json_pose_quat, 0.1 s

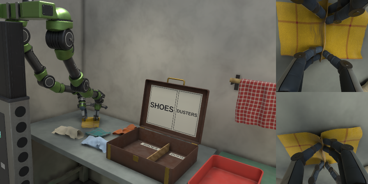R 618 28 817, -9 10 -99, -76 -65 1, 1, tips 0 -9 145, 12 10 146, -12 7 147. L 558 99 816, 11 -12 -99, -76 -65 0, 1, tips 0 9 146, 12 -7 147, -12 -10 146. Base. Camera -783 -1378 1532, 80 56 -23, 58 -81 5
{"right": {"position": [0.618, 0.028, 0.817], "rotation": [0.024, -0.906, 0.418, 0.064], "gripper": 0.001, "thumb": [0.000, -0.009, 0.145], "index": [0.012, 0.010, 0.146], "middle": [-0.012, 0.007, 0.147]}, "left": {"position": [0.558, 0.099, 0.816], "rotation": [0.032, 0.905, -0.419, 0.074], "gripper": 0.001, "thumb": [0.000, 0.009, 0.146], "index": [0.012, -0.007, 0.147], "middle": [-0.012, -0.010, 0.146]}, "base": [0.000, 0.000, 0.000]}

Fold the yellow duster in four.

{"right": {"position": [0.618, 0.027, 0.833], "rotation": [0.028, -0.906, 0.417, 0.065], "gripper": 0.000, "thumb": [0.000, 0.004, 0.139], "index": [0.012, 0.001, 0.142], "middle": [-0.012, -0.005, 0.142]}, "left": {"position": [0.557, 0.100, 0.831], "rotation": [0.028, 0.904, -0.419, 0.077], "gripper": 0.000, "thumb": [0.000, -0.006, 0.139], "index": [0.012, 0.006, 0.142], "middle": [-0.012, -0.002, 0.143]}}
